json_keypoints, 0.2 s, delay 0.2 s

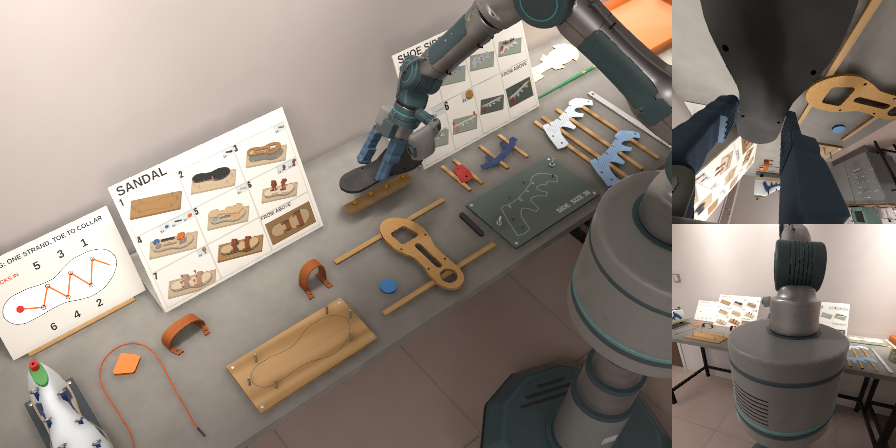R 457 456 118, -22 42 -88, -95 -31 9, 55. Base. Camera -701 938 1354, 63 -20 -75, -31 -95 0
{"arm": {"points": [484.2, 405.4, 223.2, 492.6, 467.4, 114.1, 421.8, 443.9, 121.1]}, "base": [0.0, 0.0, 0.000]}

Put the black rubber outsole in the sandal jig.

{"arm": {"points": [437.8, 389.8, 256.4, 440.3, 449.7, 147.5, 379.0, 428.9, 154.1]}}
